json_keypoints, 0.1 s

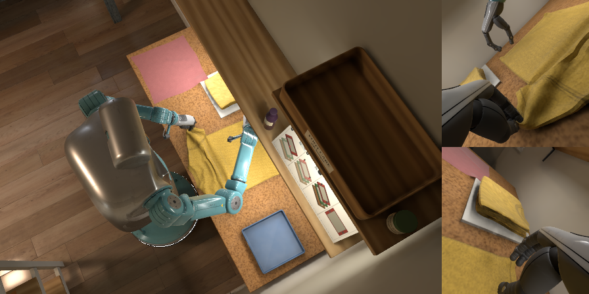R 576 -60 57, 12 3 -99, 65 75 11, 40, tips 15 20 124, 21 74 125, 5 75 125. L 344 106 20, -1 -5 -100, -95 31 0, 0, tips 7 -50 120, 18 -52 125, 3 -55 126. Base. Camera 108 -497 1698, 17 25 -95, 81 -59 -1
{"right": {"points": [561.6, -64.0, 175.9, 556.8, -82.5, 53.8, 595.7, -37.7, 60.0], "thumb": [15.0, 20.2, 124.1], "index": [20.9, 74.5, 125.0], "middle": [4.5, 75.0, 125.3]}, "left": {"points": [345.7, 111.4, 140.2, 334.5, 109.0, 20.4, 353.5, 102.8, 20.4], "thumb": [7.1, -49.6, 119.7], "index": [17.9, -52.2, 124.6], "middle": [2.6, -55.1, 126.1]}, "base": [0.0, 0.0, 0.000]}

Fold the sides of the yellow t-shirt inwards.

{"right": {"points": [584.2, -41.3, 168.9, 581.8, -65.4, 47.5, 618.2, -17.6, 52.3], "thumb": [15.1, 18.8, 124.1], "index": [20.9, 75.5, 125.0], "middle": [3.5, 75.0, 125.3]}, "left": {"points": [345.7, 111.5, 140.1, 334.5, 109.1, 20.2, 353.5, 102.9, 20.2], "thumb": [17.8, -66.8, 111.7], "index": [19.6, -35.8, 117.3], "middle": [4.6, -45.1, 120.6]}}
